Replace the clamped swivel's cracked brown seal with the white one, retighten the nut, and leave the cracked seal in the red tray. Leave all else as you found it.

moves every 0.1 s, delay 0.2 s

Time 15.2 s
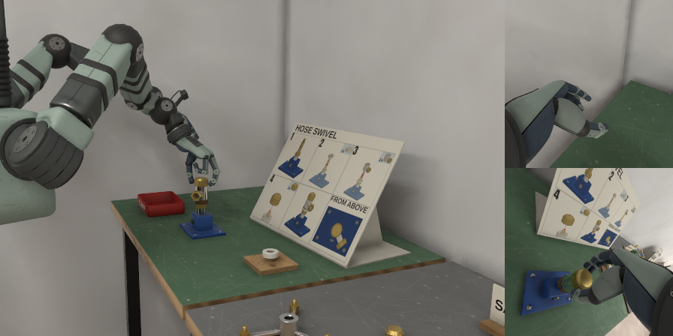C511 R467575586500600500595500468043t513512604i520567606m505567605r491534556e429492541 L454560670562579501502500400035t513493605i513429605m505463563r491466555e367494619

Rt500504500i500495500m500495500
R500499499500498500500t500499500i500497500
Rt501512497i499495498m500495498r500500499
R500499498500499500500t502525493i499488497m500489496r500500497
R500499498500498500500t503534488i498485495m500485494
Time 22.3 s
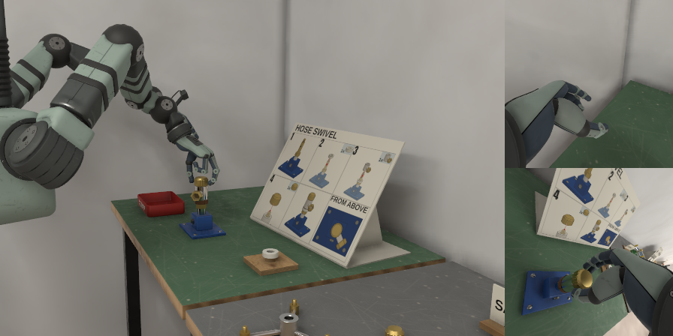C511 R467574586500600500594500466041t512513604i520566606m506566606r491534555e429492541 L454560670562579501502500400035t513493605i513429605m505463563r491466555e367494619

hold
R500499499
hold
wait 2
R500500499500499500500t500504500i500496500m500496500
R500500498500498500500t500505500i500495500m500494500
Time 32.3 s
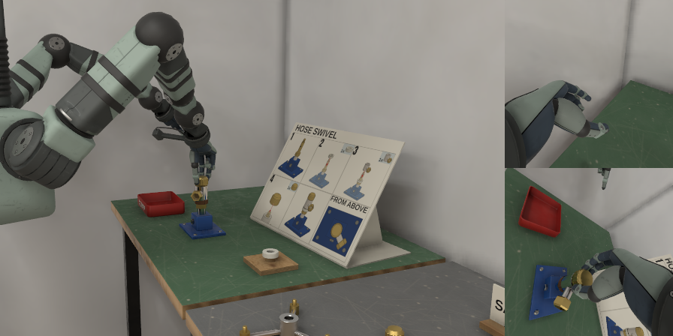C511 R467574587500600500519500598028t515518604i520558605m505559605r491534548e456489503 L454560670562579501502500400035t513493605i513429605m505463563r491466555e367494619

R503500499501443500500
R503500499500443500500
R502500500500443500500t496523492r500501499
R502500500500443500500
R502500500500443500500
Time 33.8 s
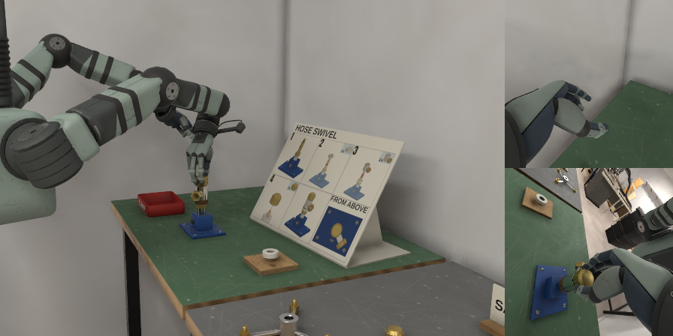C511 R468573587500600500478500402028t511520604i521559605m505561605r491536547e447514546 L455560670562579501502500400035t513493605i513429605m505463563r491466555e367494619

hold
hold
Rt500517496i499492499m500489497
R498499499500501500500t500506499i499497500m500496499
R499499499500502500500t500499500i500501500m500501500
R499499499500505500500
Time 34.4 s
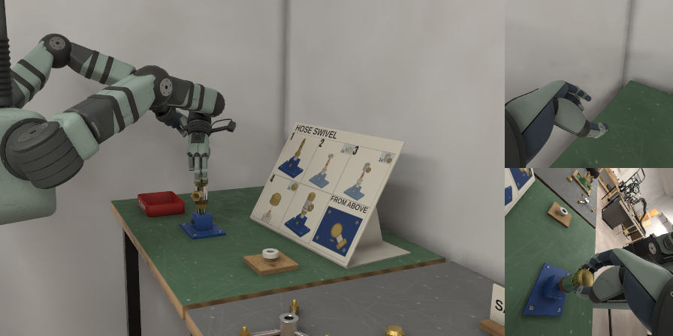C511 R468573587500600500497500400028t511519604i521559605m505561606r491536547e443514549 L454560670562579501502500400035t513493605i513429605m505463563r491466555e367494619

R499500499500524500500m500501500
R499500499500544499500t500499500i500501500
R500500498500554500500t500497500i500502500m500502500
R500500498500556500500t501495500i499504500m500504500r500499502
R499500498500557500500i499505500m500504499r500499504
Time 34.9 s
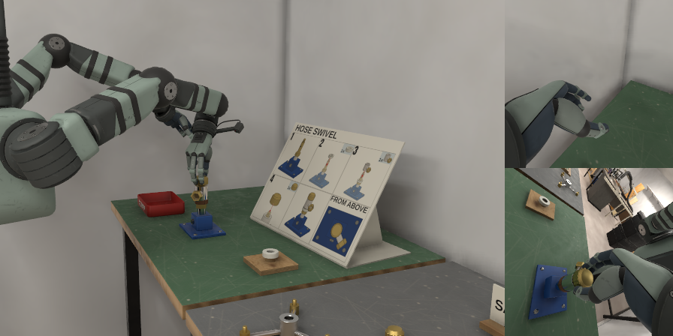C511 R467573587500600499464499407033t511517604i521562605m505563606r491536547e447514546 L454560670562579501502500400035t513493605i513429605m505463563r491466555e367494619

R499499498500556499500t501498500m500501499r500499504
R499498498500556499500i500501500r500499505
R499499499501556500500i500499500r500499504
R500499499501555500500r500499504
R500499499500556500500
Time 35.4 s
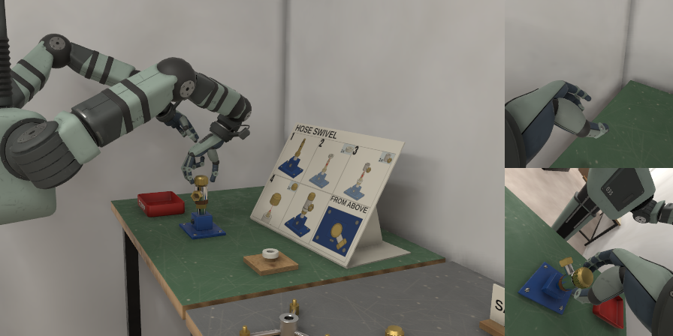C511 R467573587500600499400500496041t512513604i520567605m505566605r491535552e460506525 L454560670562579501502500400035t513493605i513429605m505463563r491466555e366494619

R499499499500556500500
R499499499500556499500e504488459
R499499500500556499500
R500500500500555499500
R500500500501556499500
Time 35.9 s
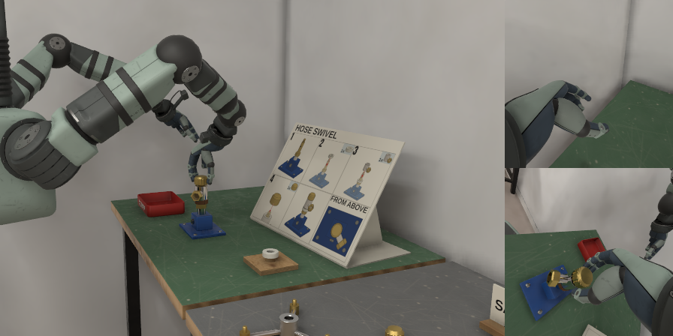C511 R467573586500600499446500584040t512513604i520566605m505566605r491534555e463497502 L454560670562579501502500400035t513493605i513429605m505463563r491466555e367494619

R499499501501556499500
R498498501500556499500
R499499501500556500500
R499499501501556500500
R499499501501557499500
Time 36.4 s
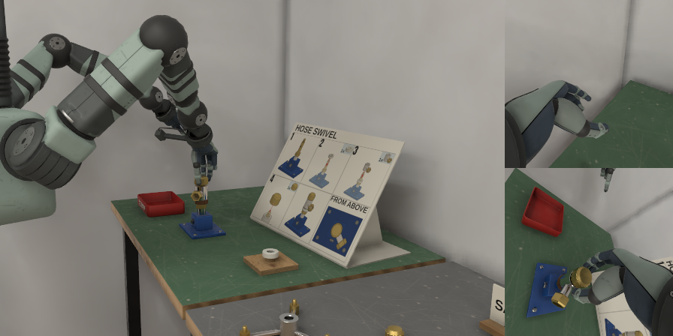C511 R467573586500600499544501590040t512513604i520566605m505566605r491534555e452487507 L455560670562579501502500400035t513493605i513429605m505463563r491466555e367494619

R499499500500557499500
R499499500500557500500
R499499499500557500500e474520551
R499500499500553499500
R499501499500533499500e483518530
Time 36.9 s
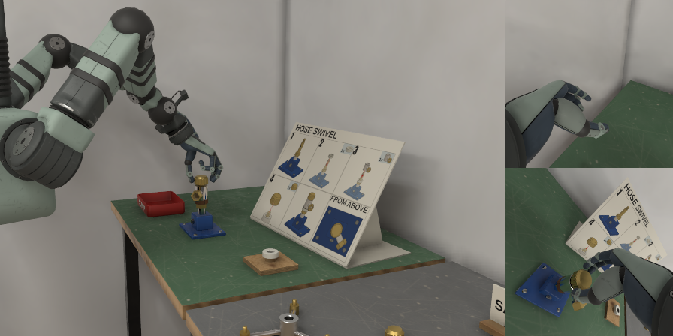C511 R467573587500600500600500507041t512513604i520566605m505566605r491534555e434488534 L454560670562579501502500400035t513493605i513429605m505463563r491466555e367494619

R499500499500512500500
hold
hold
hold
hold
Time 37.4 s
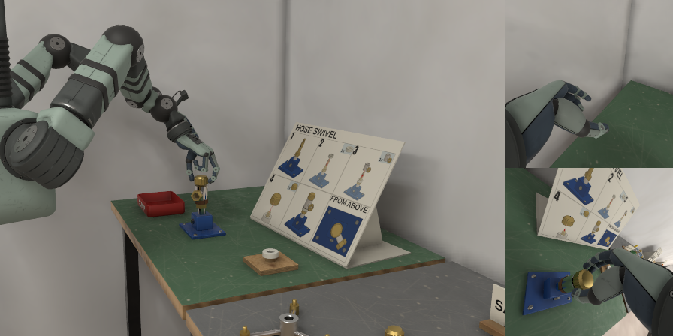C511 R467573587500600500594500467041t512513604i520566605m505566605r491534555e430493541 L454560670562579501502500400035t513493605i513429605m505463563r491466555e367494619

R500500499500499500500t500503500i500496500m500497500
R500499498501498500500t500505500i500495500m500494500
R500499498i500495500m500496500
R500499498500498500500t500504500i500495500m500496500
Rt500498500i500495500m500496500
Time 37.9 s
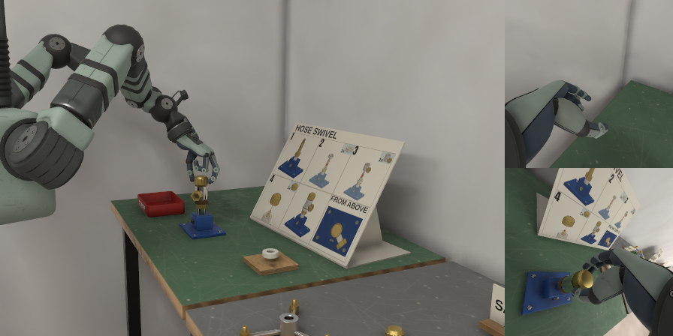C511 R467573587500600500595500468034t512515604i520562605m505562605r491534555e430492540 L454560670562579501502500400035t513493605i513429605m505463563r491466555e367494619

R500500499500498500500m500496500
Rt500505500i499498500m500499500
R499499498500495500500t501516497i499495498m500496498r500500498
R499499498500477500500t502523495i499490497m500492497
R500499498500457500500t501520495m500491497r500500497
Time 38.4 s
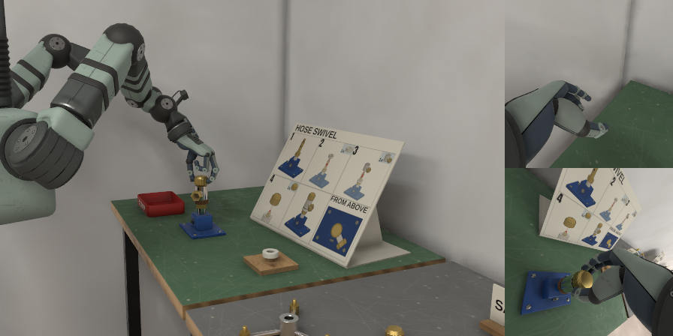C511 R467574587500600500596500471032t513514604i520558606m505559605r491534555e430492540 L454560670562579501502500400035t513493605i513429605m505463563r491466555e367494619

R501499497501447500500t501521495i499488497m500490497
R501499497501444501500t501522494i498488497m500489497r500500498
R501499498500444501500t500524493m500489496r500500498
R501499498500444500500r500500498
R501499497500444500500r500500498
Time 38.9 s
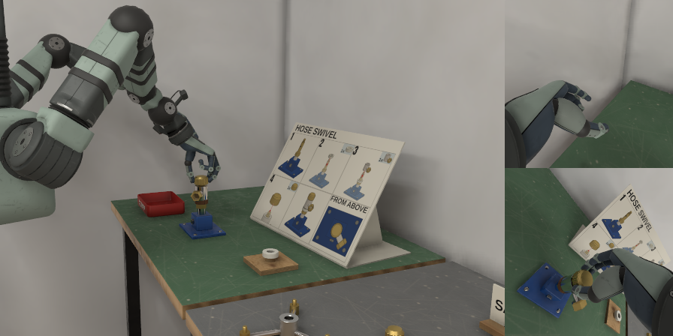C511 R467573587500600500590500543028t514517604i521557605m505559605r491534552e440484522 L454560670562579501502500400035t513493605i513429605m505463563r491466555e367494619

R502499497500443500500
R503499498501443500500t499524493i498487496r500501498
R503499498501443500500e525524491
R503498498500444500500
R503498499500444500500
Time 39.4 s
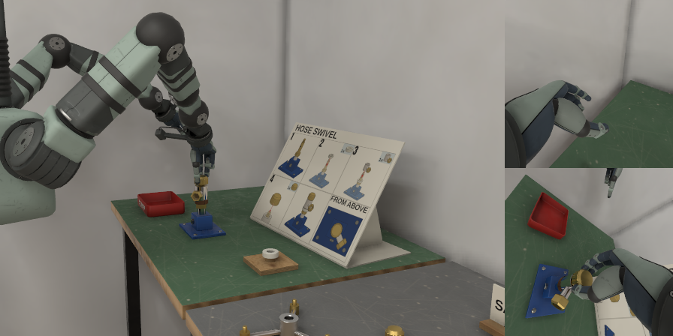C511 R466573587500600500498500600028t515517604i521558605m505559605r491534549e460493500 L454560670562579501502500400035t513493605i513429605m505463563r491466555e367494619

R503498499500443500500t498523493r500501499
R503498499500443500500
R503498500500443500500
R502498500500444500500
R502497500500443500500
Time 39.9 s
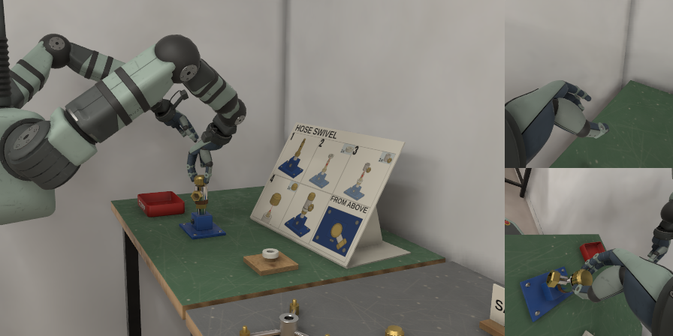C511 R467573586500600500418500557028t515518604i521558605m506559605r491536547e462500512 L454560670562579501502500400035t513493605i513429605m505463563r491466555e367494619

R502497500500443500500t497522493
R501497501500443500500
R500497501500443499500e479521539
R499497501501443499500
R499497500500443500500
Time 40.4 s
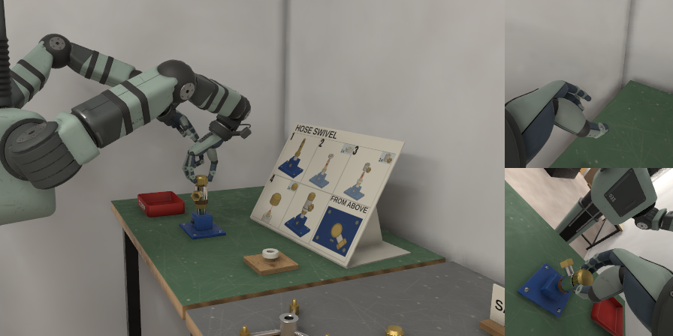C511 R468573586499600500414499449028t512519604i521559605m506561605r491536547e455513539 L455560670562579501502500400035t513493605i513429605m505463563r491466555e367494619

R499497500500444499500
R498497500500448499500
R498497499500467499500t504521494m499486495
R498498499499488499500
hold
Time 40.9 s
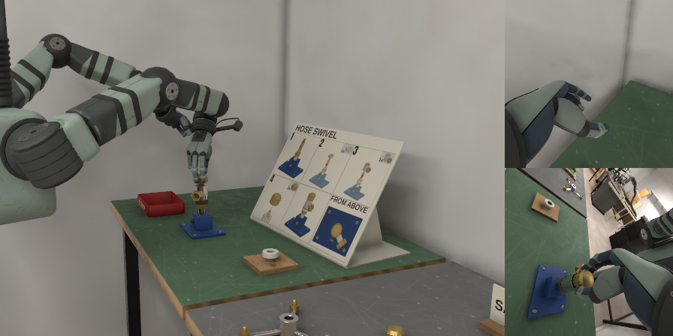C511 R468572587499600500487500401028t509519604i521558605m506561605r491536547e445514547 L455560670562579501502500400035t513493605i513429605m505463563r491466555e367494619

hold
R499491499500500500500e497496500
R499484498500502500500e496491498
R499483494500511499500
R500488489500522500500t503522493i498491497
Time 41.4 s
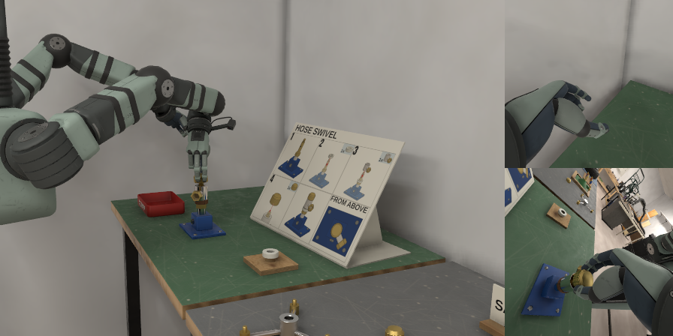C511 R468570587500600500497500400028t511518604i521557605m505560605r491536547e443511548 L455560670562579501502500400035t513493605i513429605m505463563r491466555e367494619

R501493484500535500500
R502498480500546500500
R502499477500552500500
R501499476500554500500
R500498477500554499500
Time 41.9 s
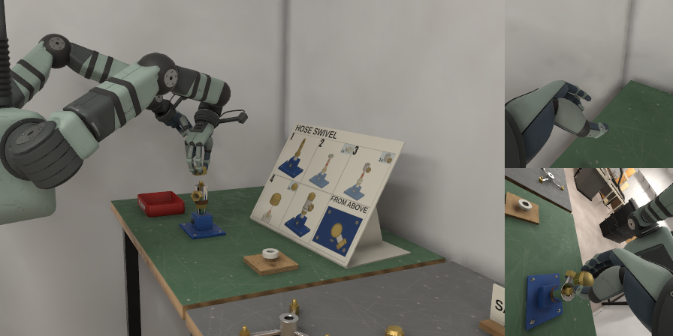C511 R468566581500600499450499413026t512519604i520555605m505560605r491536547e448506540 L454560670562579501502500400035t513493605i513429605m505463563r491466555e367494619

R500499477500555499500
R500501477500555500500
R500505479500554500500
R500514481500554500500
R500523483501554500500e506497448
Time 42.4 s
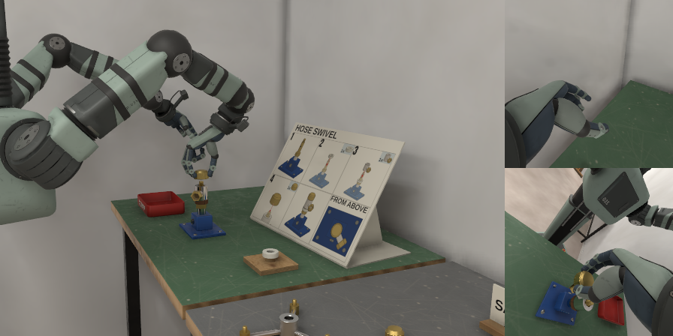C511 R468566569500600500400500497026t512519604i520556605m505560605r491536547e458495514 L454560670562579501502500400035t513493605i513429605m505463563r491466555e366494619

R500534486501554499500e507504453
R500541488500554499500
R500544489500553499500
R500543490500551499500
R499540492500541499500
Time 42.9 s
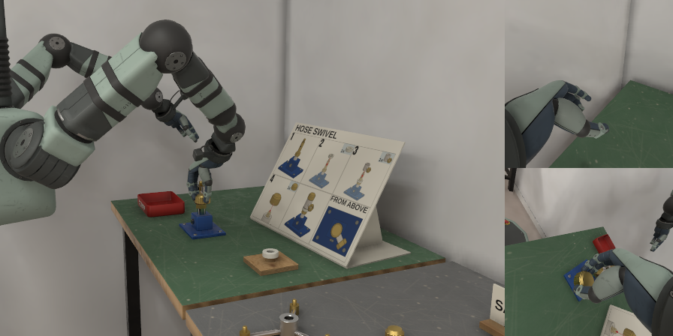C511 R469584560499600500453500588026t512519604i520556605m505560605r491536547e462495485 L455560670562579501502500400035t513493605i513429605m505463563r491466555e367494619

R499535494500528499500
R500527497501515499500
R500518499501506499500
R499510500500502500500
R499505500
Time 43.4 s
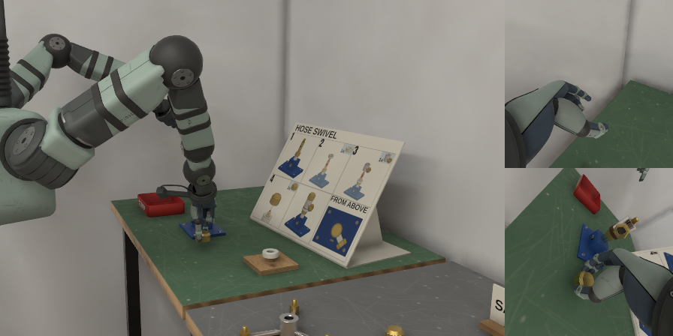C511 R469603557500600500507500600026t513519604i520556605m505560605r491536547e467502486 L455560670562579501502500400035t513493605i513429605m505463563r491466555e367494619

hold
hold
hold
R499501500500499500500t501517496i499494499m500490497
R499500500t500506499i500498500m500497499
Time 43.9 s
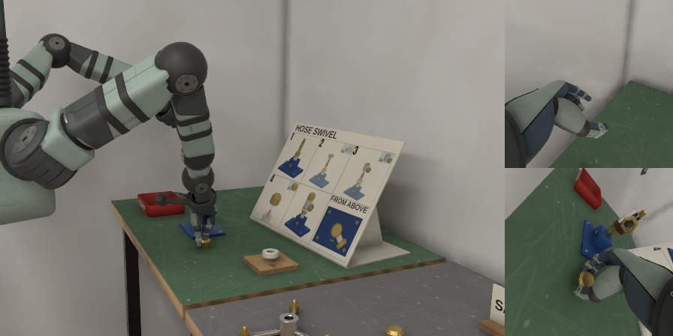C511 R469605557500600500508500600026t513518604i520555604m505559605r491536547e467503487 L454560670562579501502500400035t513493605i513429605m505463563r491466555e367494619

R499500500500499500500t500499500i500501500m500501500
R499500499500498500500
Ri500501500m500501500
R499498500500499500500t500499500i500501500m500501500
R499492500t500498500i500503500m500503500
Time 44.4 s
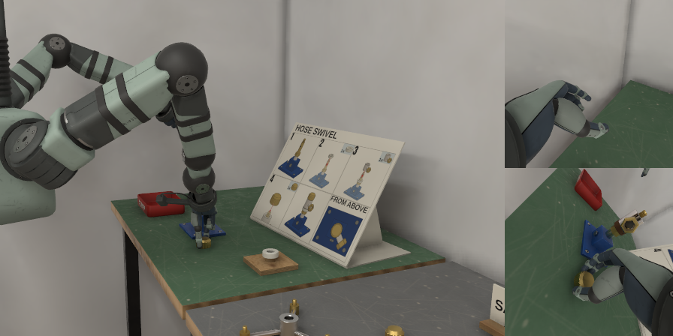C511 R469605557500600500505500600030t512516604i520557605m504561605r491536547e468503487 L455560670562579501502500400035t513493605i513429605m505463563r491466555e367494619

R499484500500501500500t500494500i500509500m500507500r500499502
R499473501500506501500t500491500i500512500m500509500r500499504
R499465503500511503500t500493500m501507500r500499504e485481490
R499465506501519506500t500497500m501503500r500499505
R500469508503527510500i500502500r500499504
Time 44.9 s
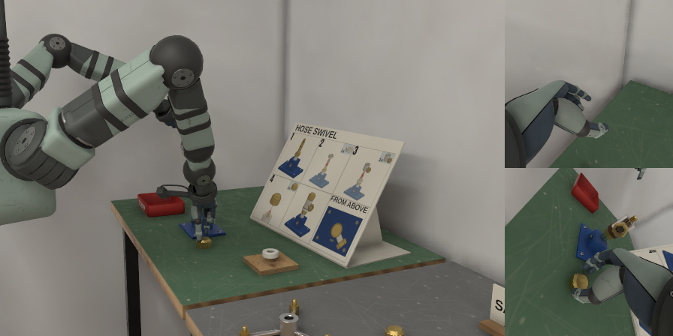C511 R469597558498600500510500599046t512510604i520567605m505569605r491535550e463497483 L455560670562579501502500400035t513493605i513429605m505463563r491466555e367494619

R500472510504531511500r500499504
R500474510505531511500r500500502
R499474509507531510500
R498474509508531509500
R498474509509532508500
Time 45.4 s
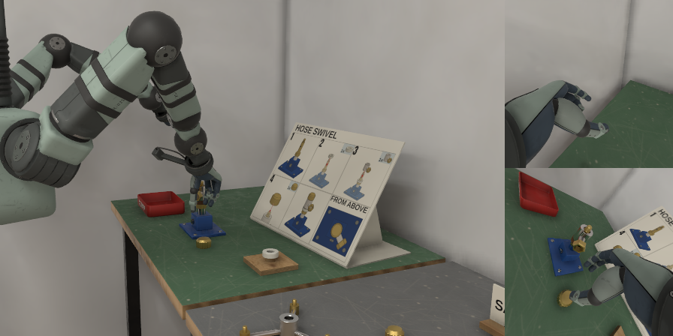C511 R469581563483598512558500582050t512508604i520570605m505571605r491534555e455488482 L455560670562579501502500400035t513493605i513429605m505463563r491466555e367494619

R498476511510532507500
R497482515511531506500
R497489519511530505500
R497496520510526503500
R497500519509521502500
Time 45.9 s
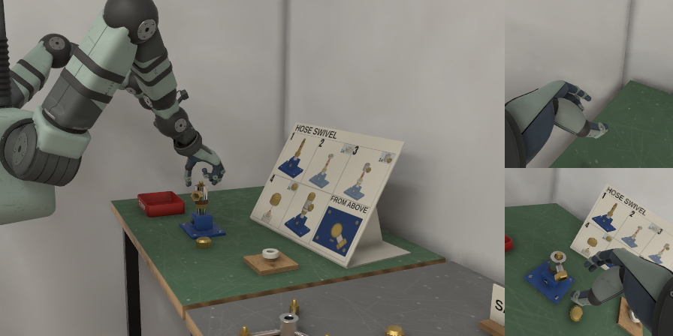C511 R468570569484592536591499542050t512508604i520570605m505571605r491534555e445480489 L454560670562579501502500400035t513493605i513429605m505463563r491466555e367494619

R497501514506515501500
R498500508504510501500
R498500503503506501500
R499500501
R500500500500501500500
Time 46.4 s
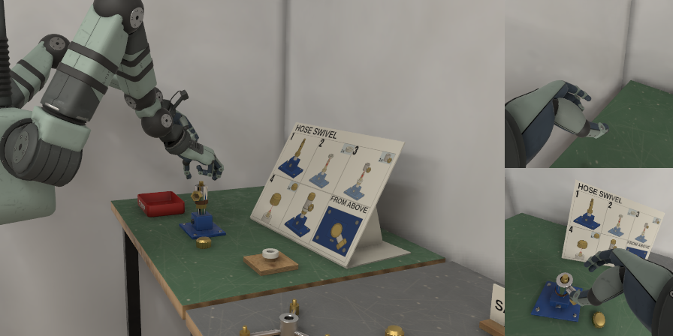C511 R468569578496585552600500507050t512508604i520570605m505571605r491534555e436477508 L454560670562579501502500400035t513493605i513429605m505463563r491466555e367494619

hold
hold
hold
hold
hold
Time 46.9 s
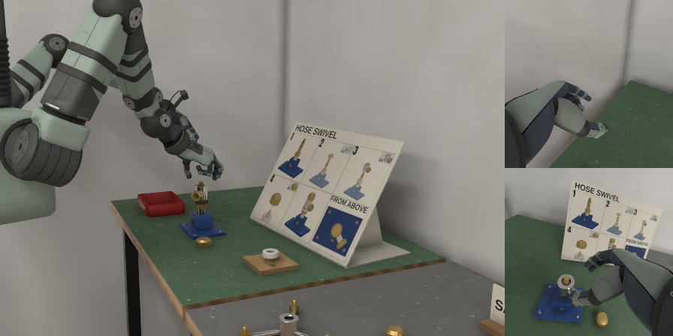C511 R468569579497585553600500505050t512508604i520570605m505571605r491534555e436477509 L454560670562579501502500400035t513493605i513429605m505463563r491466555e367494619

R499499498
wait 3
R498505503t500502500i499499500
R497512507t501507500i499497500m500497500
R496518512t500502500i500499500m500499500
R497520514501500500500m500499500
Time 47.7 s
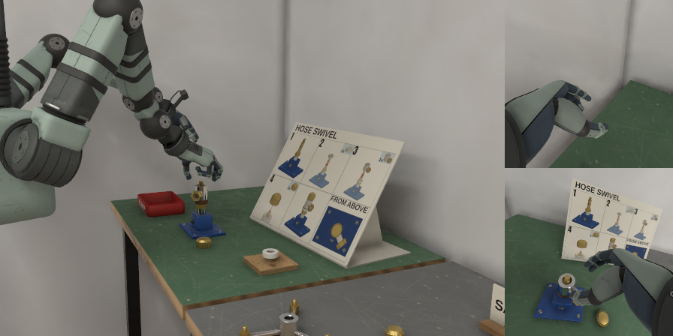C511 R467572580497585553600500505047t513510604i520569605m505570605r491534555e436478512 L454560670562579501502500400035t513493605i513429605m505463563r491466555e367494619

R498518511
R499513507
R499507503
R499503501
hold
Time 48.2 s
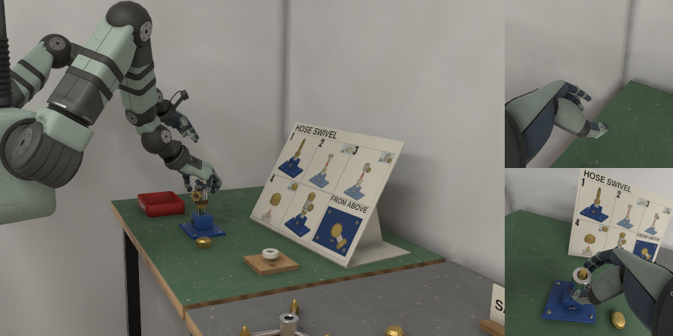C511 R467580585497585553600500505046t513511604i520569605m505569605r491534555e438483522 L454560670562579501502500400035t513493605i513429605m505463563r491466555e367494619

hold
hold
hold
R499500499
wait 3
Rt500503500i500496500m500497500
R500499500500499500500t500505500i500495500m500495500
R500499500500498499500i500495500
R500500499t500504500i500495500m500495500
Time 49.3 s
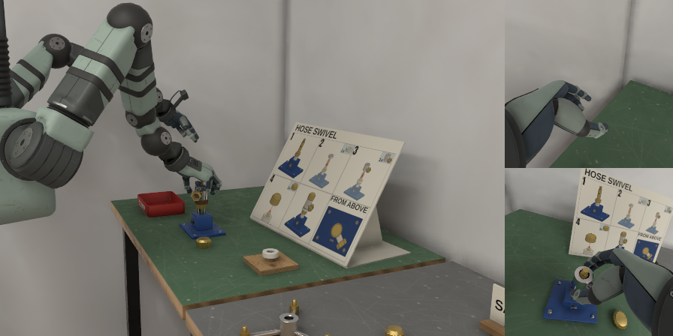C511 R467581586497585553600500506043t513512604i520567605m505568605r491534555e438483523 L454560670562579501502500400035t513493605i513429605m505463563r491466555e367494619

R500500499500498500500t500504500m500495500
Ri500496500
R500499499500499500500t500504500i500496500m500495500
R500499499500499500500t500504500i500496500m500496500
R499499499500498500500t500499500i500499500m500500501
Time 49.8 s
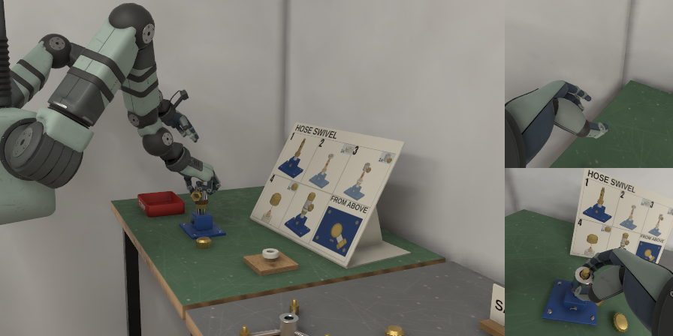C511 R467581586496585553600500509031t513517604i520560605m505561605r491534555e439484522 L454560670562579501502500400035t513493605i513429605m505463563r491466555e367494619

R499500499t500507499i499498500m500498499
R500500499500499500500t501515497i499495499m500494498r500500498
R500499499500499500500t502521494i499492498m499491496 L499499498
R499492499t501519495i499491498r500500497 L500500493500502500500
R499484499t501520495i499490498m500489497 L500501485500504500500
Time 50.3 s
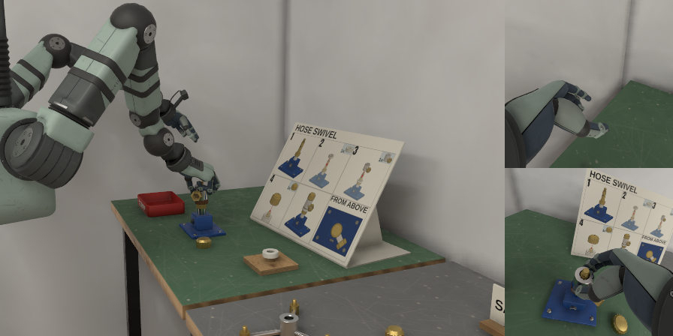C511 R467581586494585553599500511028t513519604i520559605m505559605r491534555e440484521 L454560670562579501502500400035t513493605i513429605m505463563r491466555e367494619

R500476499r500500498 L500502474500507500500
R500472499t502519494r500500498 L501504465500510501500
R500470498t502520494r500500498 L502505461500512501500
R502471497 L502506459500512501500
R510481491r500501498 L502506459501512501500
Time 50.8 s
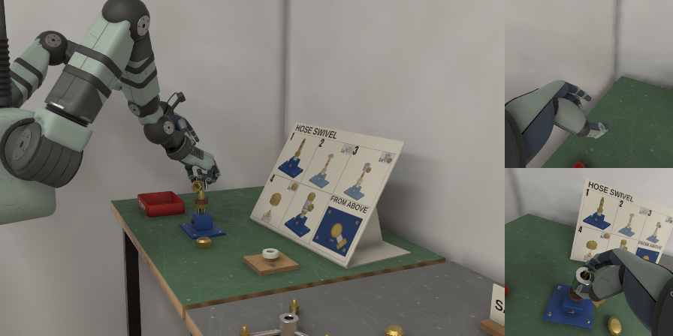C511 R467571586494585553599500511026t512520605i520557605m506559605r492534551e436478512 L455562658561579494490500401035t513493605i513429605m505463563r491466555e364491617

R519491483 L502505459501512501500
R529498474500501500500 L503506459500512501500
R536503468500502500500r500501498e526510469 L503506458500513500500
R537511467500502500500 L502506458500513500500
R534520469500502500500 L502505459500512501500
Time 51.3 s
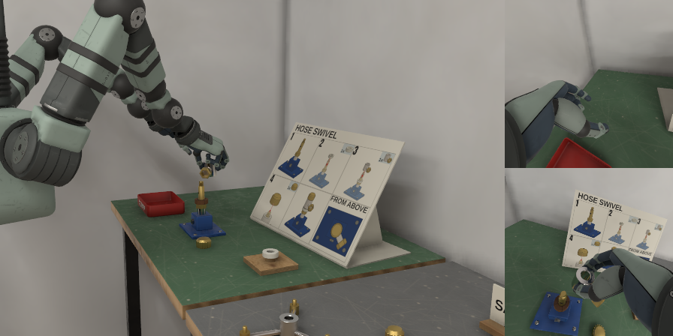C511 R477564578495585553599500511026t513520604i520558605m506559606r491535549e442479498 L456565636557580481468500405035t513493605i513429605m505463563r491466555e363488615

R527532475500502500500 L502505459500512501500
R519541482500502500500 L502506460500512501500
R513547487500502500500 L501506460500512501500
R509548491500502499500 L501506460500512500500
R506544494 L501505463500511500500
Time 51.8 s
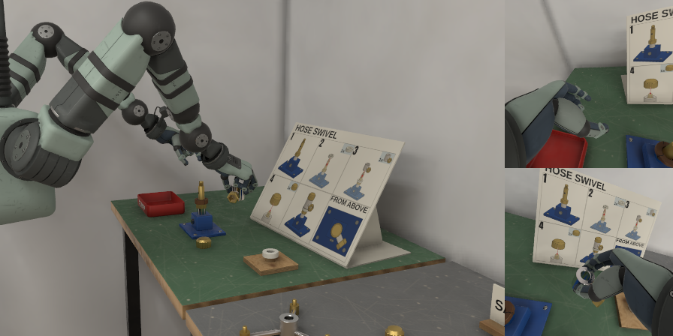C511 R492580565496585553600500507026t513520604i520558605m506559606r491536547e458490493 L458569614549581469447500415035t513493605i513429605m505463563r491466555e366487611

R503537495 L501504467500510500500
R500526497 L500503475500508500500
R498517499 L499502484500505500500
R498508501 L498501491500503500500
R498504501 L498500496
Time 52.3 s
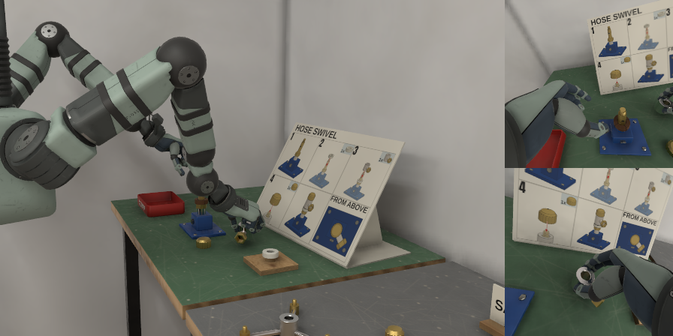C511 R495600562497585553600500506026t513520604i520558605m506559606r491536547e466501497 L459571597543582462434500425035t513493605i513429605m505463563r491466555e369487608

R499501500 L499499498
hold
hold
hold
hold
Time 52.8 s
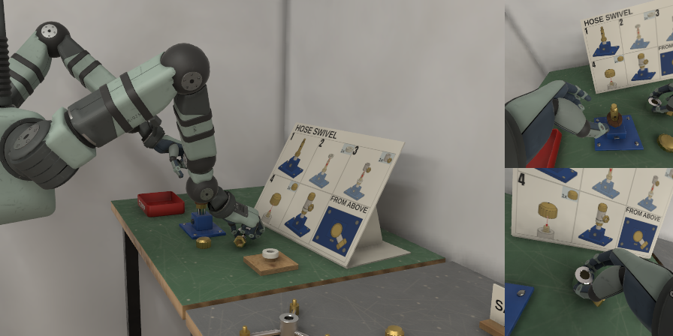C511 R495602562497585553600499506026t513520604i520558605m506559605r491536547e468503498 L459572594542582461432500427035t513493605i513429605m505463563r491466555e370487608

hold
L498500501
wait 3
Rt501510498i499495499m499495498 Lt500496500i500503500
R499500500500499500500t499500500i500499500m500499500 Lt500495500i500505500m500500499
Rt500499500i500501500m500501500 Lt500499500i500502500
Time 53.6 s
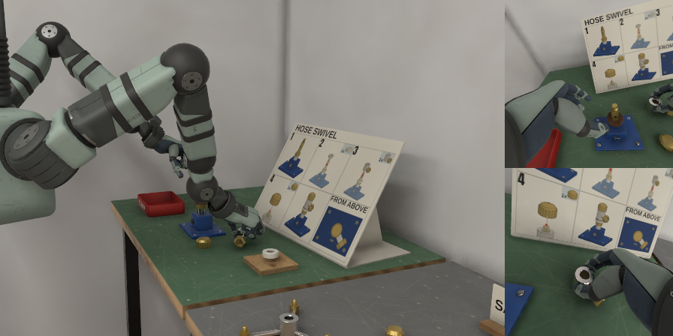C511 R495602562497585553600500506026t513520605i520558605m506559605r491536547e468503498 L459572595542582461432500427035t513493605i513429605m505463563r491466555e370487608

R499500500500499500500 Lt500498500i500502500
R499499500500498500500t500500499i500501500m500501500 Lt499500500i499500500
R499498499i500501500m500502500
R499492495500500500500t500496500i500505500m500505500
R499484490500501500500t499492500i500508500m500508500r500499504 L499500500
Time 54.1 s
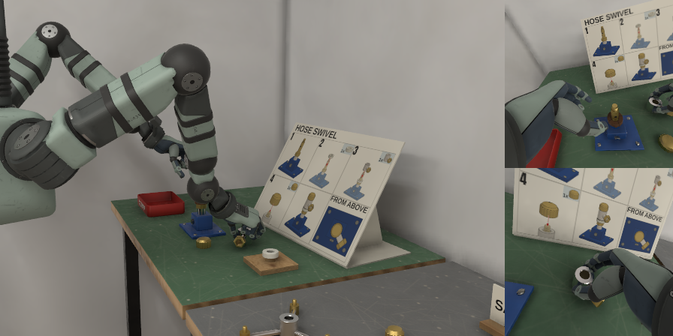C511 R495602562496585553600500508030t513517604i520559606m506560605r491536547e468503497 L459572595542582461432500427029t513490605i513432605m505463562r491466555e370487608

R501476482500503500500t499491501i500510500m500509500 L501505498
R503472473501505500500t500494500r500499505 L503511496501501500500
R508478461502507500500t500497500r500499505e489492455 L507519493
R513488451502510500500i499501500e491501449 L510526490
R516494447503512500500e489506449 L512526489
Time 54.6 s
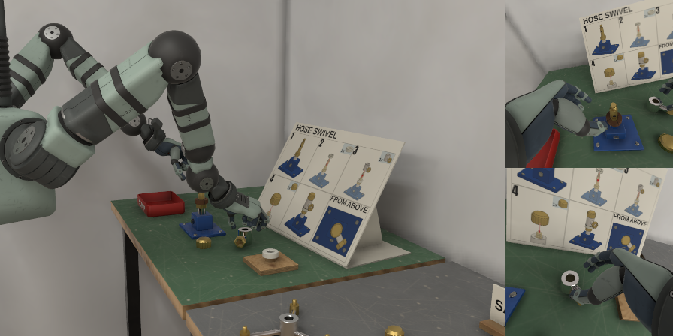C511 R497592553499584554600500503049t513509605i521570606m506570605r492534552e462497482 L460575594542582461431501427029t512490605i512432605m505463562r491466555e374490607

R515496447503512499500r500500501e486506454 L510522490
R512498451503511499500e485498472 L506515492
R511498455503510499500e486488492 L503510495
R509498466502508499500e490486504 L502506498
R506498478501505500500e495491507 L501503499
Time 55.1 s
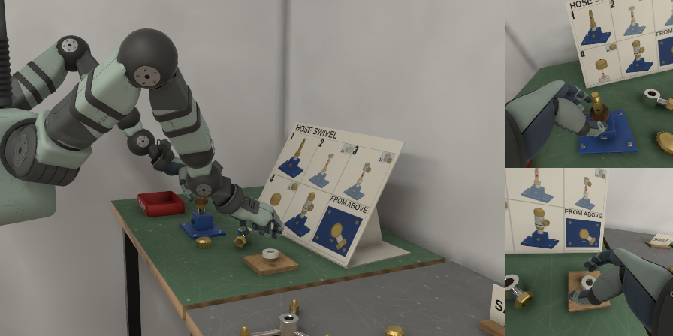C511 R505590526510581558598500482050t513508605i520570606m506571605r492534555e455496463 L466587588542582461431501428029t512490605i512432605m505463562r491466555e384497605

R503499489500503500500e498495505 L500501499
Re500499503
R498499499
hold
L498499501
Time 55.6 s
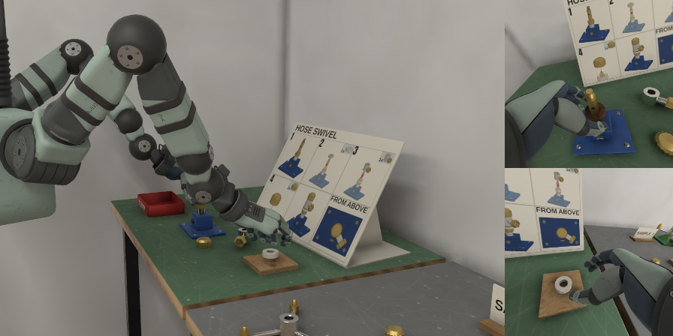C511 R508590517514580558597500476050t513508605i520570606m506571605r492534555e453493464 L466589588542582461431500427029t512490605i512432605m505463562r491466555e385498605

Rt500498500i500503500m499496499
Rt500492501i498509501m498484491
Rt500486500i495515499m499469473
Rt500485499i494515498m500471466
Rt500489498m501484468
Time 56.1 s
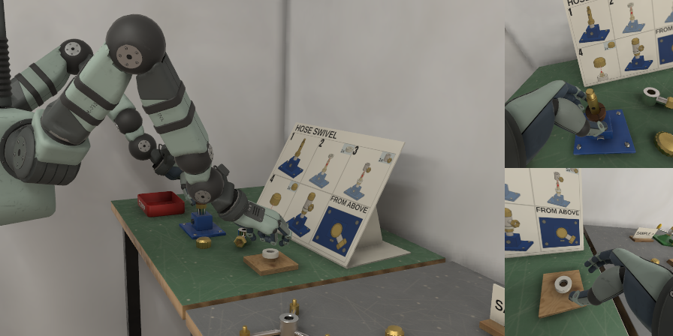C511 R508589517515580558597500476052t513505605i519574606m505565603r492534555e453493464 L466588588542582461431501428029t512490605i512432605m505463562r491466555e384498605

R499499500
hold
Ri499500500m500500497
R499500501t500501500i499498500 Lt500498500i500502500
R499504505t500505501i499495501e508501511 Lt500495500i500505500
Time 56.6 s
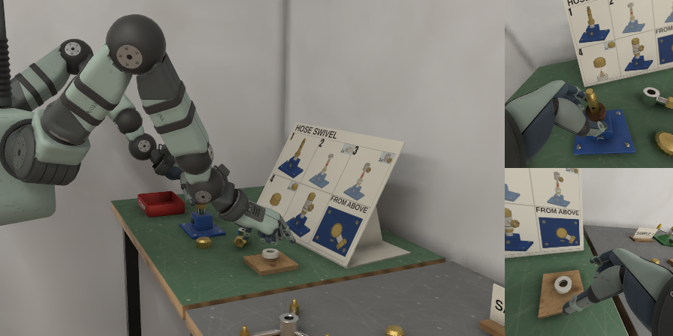C511 R508590517515580558597500476061t512490603i513589604m505537564r492534555e453493464 L466588588542582461431501428029t512490605i512432605m505463562r491466555e384498605

R500509511t500508501i500492501e514502521 L499499499500499500500
R501516516500499500500t500510501i500491501e519510522 L499499500499498500500t500495500i500505500
R502520518t500511500i500490500e521517518 L499499500499498500500t500496500i500505500
R501517515t500511500i500490500e518516513 L498499499500498500500t500496500i500505500
R500512510t500502500i500498500e513512510 Lt500501500i500505500m500500501
